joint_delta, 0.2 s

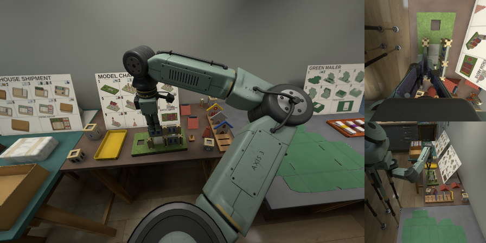R joints 54 111 -68 117 119 -99 -23, 596 73 997, 0 0 -100, 100 6 0, 6. Torso joints 611. Base. Head -5 43. Camera 239 -7 1347, 73 -7 -68, -9 -100 0

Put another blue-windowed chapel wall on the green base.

R500492491508492506504494
